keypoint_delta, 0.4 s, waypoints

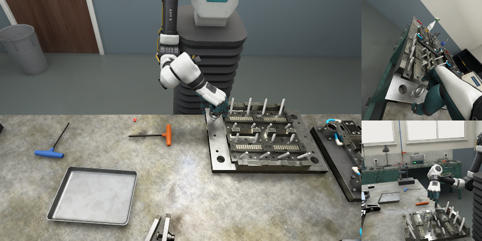R 157 614 584, 11 99 -12, 95 -14 -28, 43, tips 15 7 124, 15 86 125, 6 44 74, -10 40 66, -21 39 59. Camera 686, 3 75 66, 100 -5 0

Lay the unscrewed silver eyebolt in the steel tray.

R500500501517498495480503500t500512500i500487500m500500500r500500499l500500500
